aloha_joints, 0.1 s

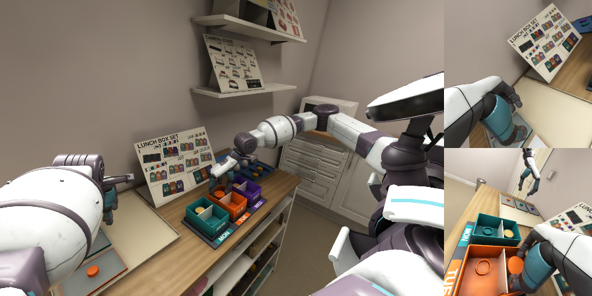R joints 126 44 -108 112 90 -38 7, 661 -13 76, -5 5 -100, 46 89 2, 26, tips 21 25 153, 22 89 155, 9 55 81. L joints 136 72 -109 102 90 -49 7, 754 410 155, 0 0 -100, -92 39 0, 43, tips 22 -26 153, 34 -90 155, 9 -90 154. Torso joints 422. Base. Camera 178 552 628, 60 -69 -41, -73 -68 7
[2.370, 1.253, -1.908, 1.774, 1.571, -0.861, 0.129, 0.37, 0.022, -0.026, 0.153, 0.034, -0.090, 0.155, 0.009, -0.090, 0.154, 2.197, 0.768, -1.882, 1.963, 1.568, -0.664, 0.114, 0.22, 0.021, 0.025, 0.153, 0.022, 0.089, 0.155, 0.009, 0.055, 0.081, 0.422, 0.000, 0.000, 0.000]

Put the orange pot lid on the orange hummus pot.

[2.381, 1.255, -1.902, 1.776, 1.574, -0.871, 0.128, 0.37, 0.022, -0.026, 0.153, 0.034, -0.090, 0.154, 0.009, -0.090, 0.154, 2.232, 0.770, -1.912, 1.994, 1.495, -0.638, 0.158, 0.09, 0.022, 0.032, 0.152, 0.023, 0.083, 0.154, 0.009, 0.055, 0.081, 0.416, 0.000, 0.000, 0.000]
